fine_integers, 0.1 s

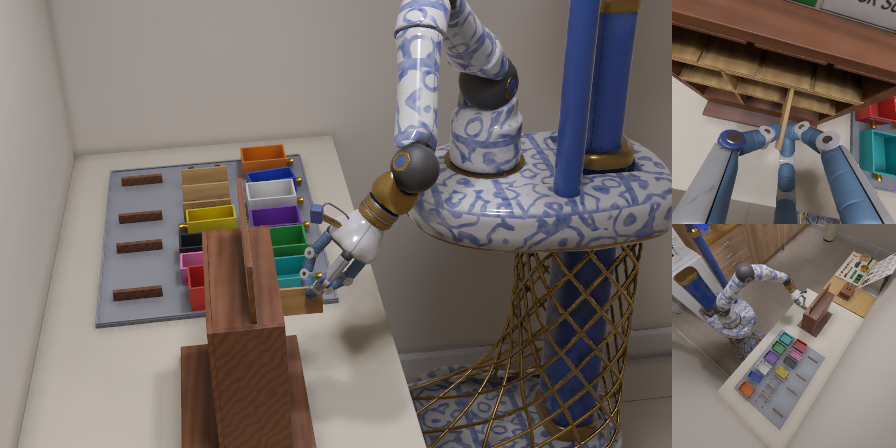R 445 445 977, 64 5 -76, -18 -96 -21, 0, tips 0 -11 146, 7 3 146, -2 5 143. Base. Camera 543 1784 1871, -9 -86 -50, -99 12 -3
44512,44496,97657,-28031,3617,-10138,19,0,-1073,14556,733,273,14594,-194,540,14326,0,0,0

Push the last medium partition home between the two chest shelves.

45837,44459,97694,-28045,3553,-10070,1722,-100,927,13306,-1652,-938,12750,1495,-806,12820,4,0,-3
